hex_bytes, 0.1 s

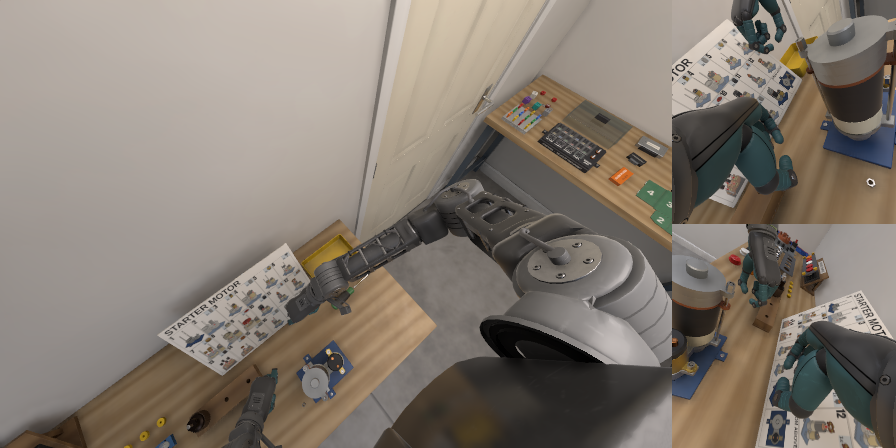R -95 851 92, 1 100 -1, -88 0 -48, 5, tips 17 32 107, 18 62 108, 6 43 74, -10 40 66. L -183 908 -110, 4 100 0, -4 1 -100, 11, tips 17 -29 106, 18 -65 108, 6 -44 74, -10 -40 66. Base. Camera 1026, 0 90 43, 100 0 0

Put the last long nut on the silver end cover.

7F37F9804800800800F1980080080080080080080080080080080080089A8938BE7FA807781E26800800800800800800800800800800800800800800800
